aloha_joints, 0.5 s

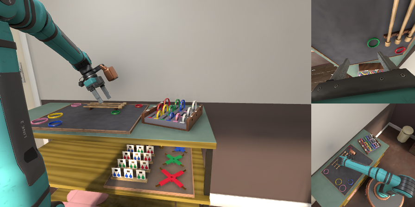R joints 4 -3 114 -29 78 112, 568 -144 104, -14 -46 -88, 95 -30 0, 83. Camera -340 -292 314, 95 -13 -27, -14 -99 -3
[0.077, -0.058, 1.995, -0.499, 1.354, 1.950, 0.75]

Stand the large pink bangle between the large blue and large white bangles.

[-0.259, -0.035, 2.046, -0.598, 1.482, 2.191, 0.75]
